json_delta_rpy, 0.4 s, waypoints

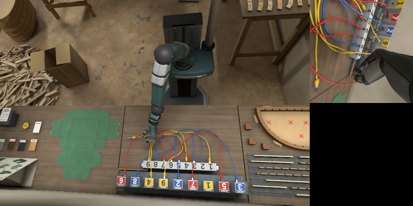R 559 -261 155, 26 -76 -59, 87 45 -19, 12, tips 15 28 124, 15 66 125, 7 44 74. Base. Camera 811 -19 1388, -37 -14 -92, -2 99 -14

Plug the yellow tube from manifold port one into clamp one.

{"arm": {"position": {"x": -35.6, "y": -105.3, "z": -104.9}, "rotation": {"roll": 12.0, "pitch": -11.0, "yaw": -22.4}, "thumb": {"thumb_x": 0.0, "thumb_y": 0.1, "thumb_z": 0.0}, "index": {"index_x": -0.1, "index_y": -0.2, "index_z": 0.0}, "middle": {"middle_x": -0.1, "middle_y": -0.5, "middle_z": -0.1}}, "base": {"forward": 0.1, "left": 0.0, "turn_left": 0.0}}
